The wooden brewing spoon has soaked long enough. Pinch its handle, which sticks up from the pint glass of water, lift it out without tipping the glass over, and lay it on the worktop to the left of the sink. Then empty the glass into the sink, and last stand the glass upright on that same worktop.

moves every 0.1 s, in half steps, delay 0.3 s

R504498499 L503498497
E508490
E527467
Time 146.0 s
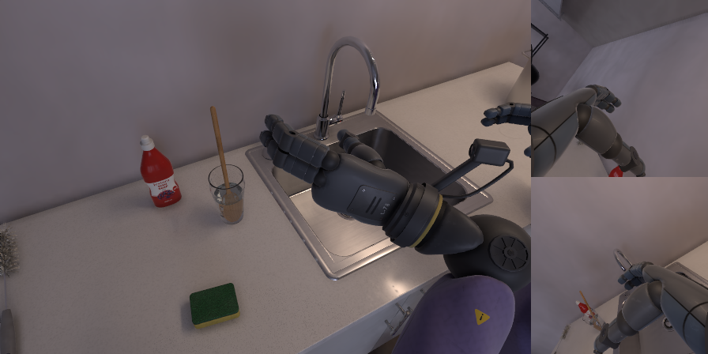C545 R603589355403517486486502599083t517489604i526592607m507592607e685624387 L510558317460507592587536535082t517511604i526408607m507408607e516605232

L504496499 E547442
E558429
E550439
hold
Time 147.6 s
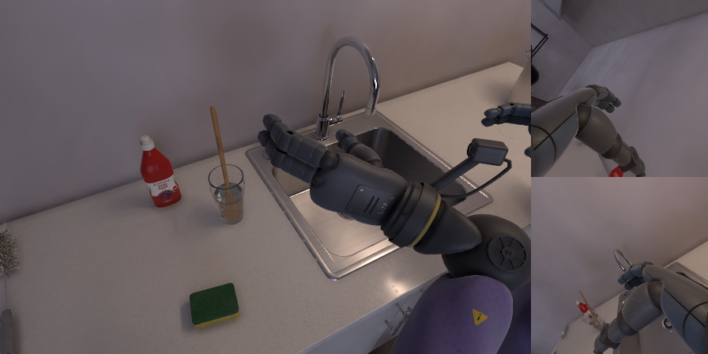C545 R603589355403517486486502599083t517489604i526592607m507592607e685624387 L509557317460507591587535535082t517511604i526408607m507408607e515606232

L425508502503492485500e492538535
L416518507502492483500e493542536
L408530512498494480500e495546547
L404540522497494479500e496548556
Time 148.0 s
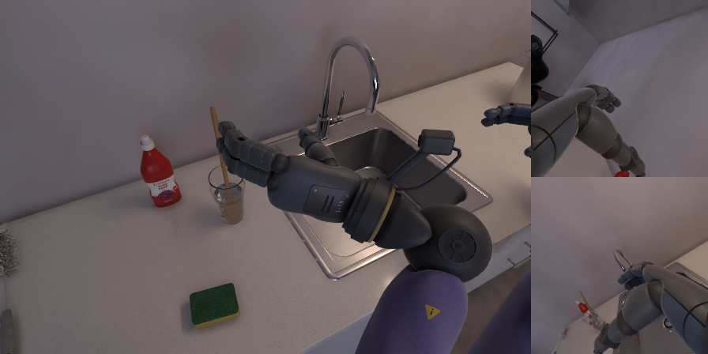C545 R603589355403518486486502599083t517489604i526592607m507592607e685624387 L496558317456509590588527540082t517511604i526408607m507408607e514611236

L408552533494496478500e498546564
L415562545490498478500e501542573
L424570556488500479500e505538576
L437576567486504480500e509534578
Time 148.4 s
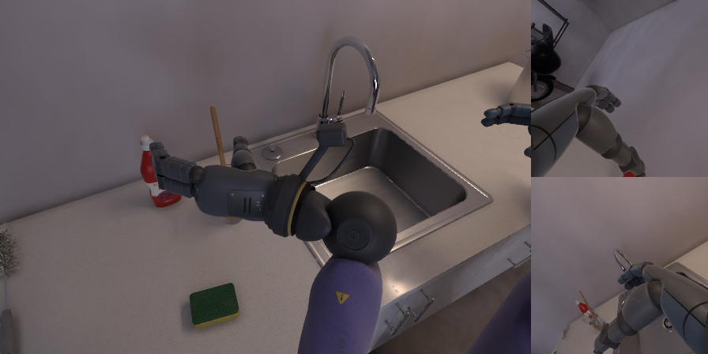C545 R603589355403518486486502599083t517489604i526592607m507592607e685624387 L475566321454517587589514544082t517511604i526408607m507408607e513621246

L450580578484508481500e513528581
L466578585483510482500e515520581
L482572585480510486500e518514578
L493566583482510490500e519510572
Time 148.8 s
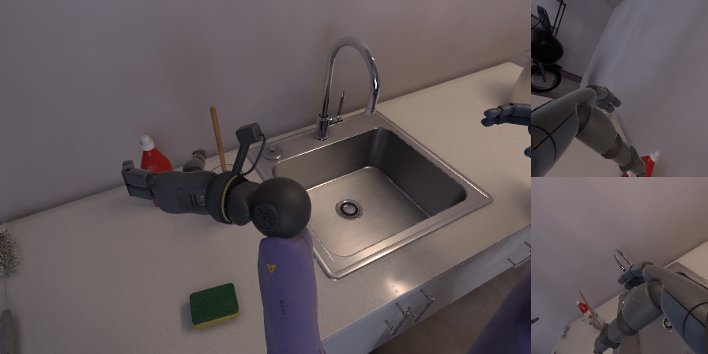C545 R603589355403518486486502599083t517489604i526592607m507592607e685624387 L459583335461533586591504540082t517511604i526408607m507408607e514629262

L503556580483512491500e519504563
L511548570484512493500e518500554
L516538558486510496500e517500545
L514526543490508499500e514498536
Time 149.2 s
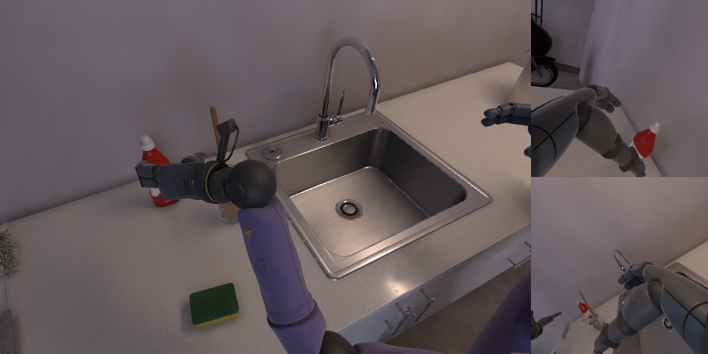C545 R603589356403518486486502599083t517489604i526592607m507592607e685624387 L455600354472548583595500532082t517511604i526408607m507408607e518633278

L510516529495506499500e511498526
L509508516496504498500
L505500504
hold
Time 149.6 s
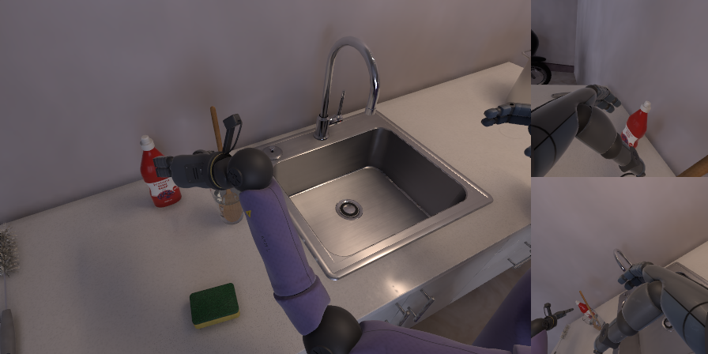C545 R603589355403517486486502599083t517489604i526592607m507592607e685624387 L457608366479556580597500525082t517511604i526408607m507408607e521633288

hold
hold
hold
L505494497
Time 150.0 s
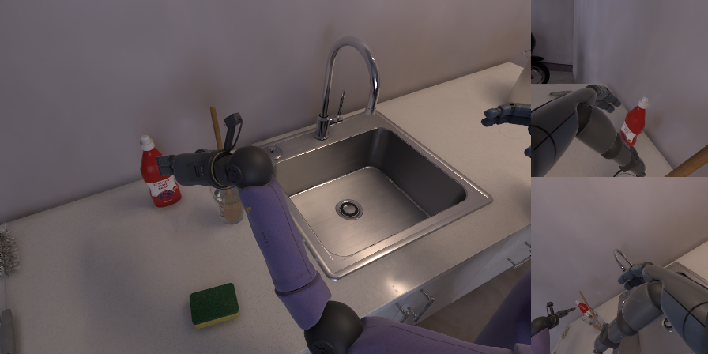C545 R603589355403518486486502599083t517489604i526592607m507592607e685624387 L457609367481558579597499524082t517511604i526408607m507408607e522633289

L507492496
hold
hold
hold
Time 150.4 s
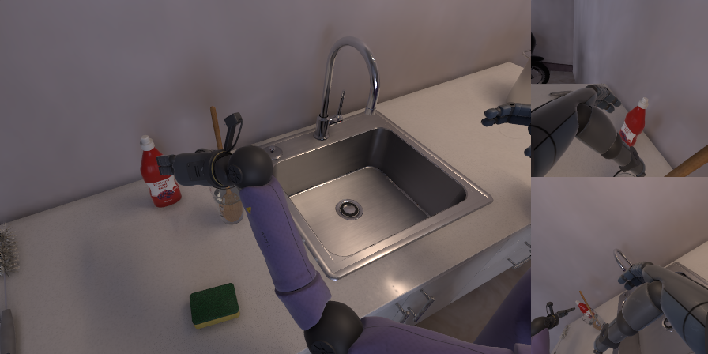C545 R603589355403518486486502599083t517489604i526592607m507592607e685624387 L458609367481558579597499524082t517511604i526408607m507408607e522633289

L510500506t500491501i500509500m500509500
L521504516501500502500t500489501i500512500m500512500
L535512533t500487501i500512500m500512500
L547520544t500488500i500512500m500512500
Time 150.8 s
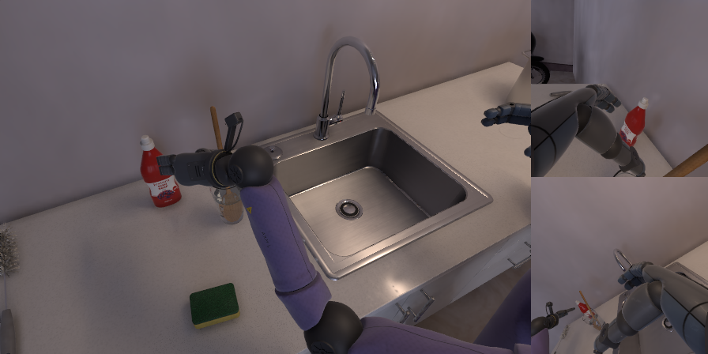C545 R603589355403518486486502599083t517489604i526592607m507592607e685624387 L458608367481558579597499524082t517511604i526408607m507408607e522633289

L550524550501500502500t500488500i500512500m500512500
L547524549503502501500t500489500i500512500m500512500
L531522545t500495500i500502500m500501500
L512522537t501486498i500508498m500504499
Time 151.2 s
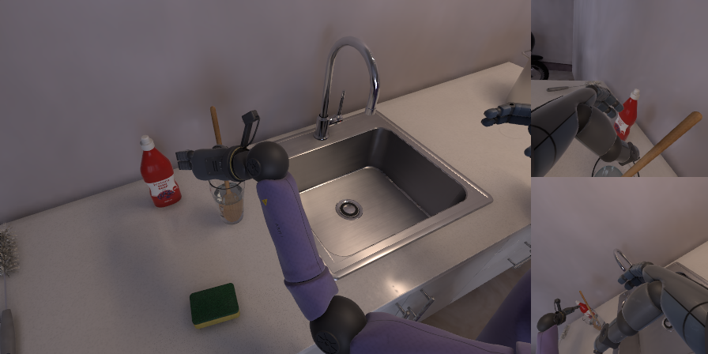C545 R603589355403517486486502599083t517489604i526592607m507592607e685624387 L466612375480557580597500524055t517495606i526424607m507424607e525635293

L501516530t500499500i500503500m500502500
L499512522t500489498i500512498m500507499
L501504509t499504500i500501500m500501500
hold
